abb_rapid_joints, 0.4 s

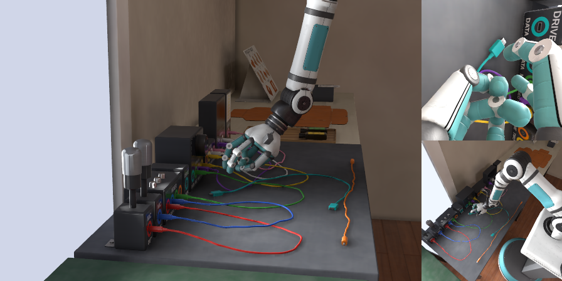R joints 3 58 109 -37 -29 84, 657 46 58, 59 27 -76, 61 -77 20, 27, tips 0 11 128, 35 -12 146, 21 30 147, 14 -9 109, 21 8 85. Torso joints 813. Base. Camera 407 1730 519, 18 -96 -21, -98 -19 0
MoveAbsJ [2.8,57.6,109.3,-37.3,-29.1,84.3], vmax, fine, tool0;
g_MoveTo 26.7;
Set_thumb [0.0,11.0,128.4];
Set_index [35.0,-11.7,146.1];
Set_middle [21.1,29.6,146.8];
Set_ring [14.3,-8.6,108.7];
Set_little [21.1,8.2,84.6];
Set_torso [812.5];
Set_base [0.0,0.0,0.0];

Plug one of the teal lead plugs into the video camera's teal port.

MoveAbsJ [5.3,63.3,101.1,-54.8,-31.0,90.8], vmax, fine, tool0;
g_MoveTo 41.1;
Set_thumb [0.0,27.8,100.4];
Set_index [34.9,-11.6,146.2];
Set_middle [21.1,29.8,146.8];
Set_ring [12.3,-16.6,93.7];
Set_little [20.3,6.7,93.5];
Set_base [0.1,0.0,0.0];
